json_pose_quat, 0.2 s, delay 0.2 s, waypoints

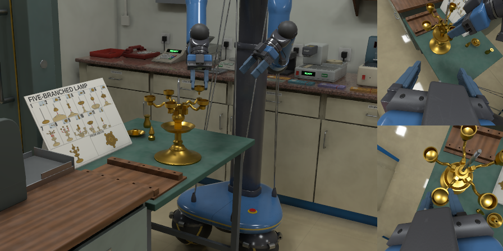R 568 107 270, 42 27 -87, 54 -84 0, 40. L 443 255 324, 56 -44 -71, -62 -78 -1, 94. Base. Camera 2198 1083 673, -81 -51 -28, -54 84 2
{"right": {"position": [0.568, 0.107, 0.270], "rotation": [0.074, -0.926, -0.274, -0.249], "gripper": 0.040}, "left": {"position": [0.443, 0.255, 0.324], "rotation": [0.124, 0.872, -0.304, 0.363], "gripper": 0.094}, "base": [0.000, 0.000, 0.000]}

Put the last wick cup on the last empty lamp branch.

{"right": {"position": [0.566, 0.107, 0.268], "rotation": [0.073, -0.926, -0.275, -0.248], "gripper": 0.030}, "left": {"position": [0.443, 0.254, 0.325]}}
